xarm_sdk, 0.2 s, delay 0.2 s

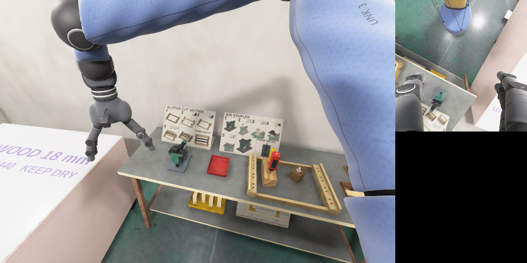R 628 129 518, 0 0 -100, 0 100 0, 152, tips 0 -92 177, 15 90 178, -15 90 178. Base. Head -12 33. Camera 142 -22 878, 82 -17 -55, -20 -98 0
arm.set_servo_cartesian([628.3, 129.3, 518.2, 179.8, -0.1, 180.0])
arm.set_gripper_position(850)
arm.move_thumb(0.0, -91.8, 176.7)
arm.move_index(15.2, 90.1, 178.2)
arm.move_middle(-15.2, 90.1, 178.2)
base.move(0.0, 0.0, 0.0)
head.move(-11.6, 33.0)

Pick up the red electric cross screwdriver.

arm.set_servo_cartesian([628.7, 129.5, 518.1, 179.9, -0.1, 180.0])
base.move(89.4, 77.2, -7.6)
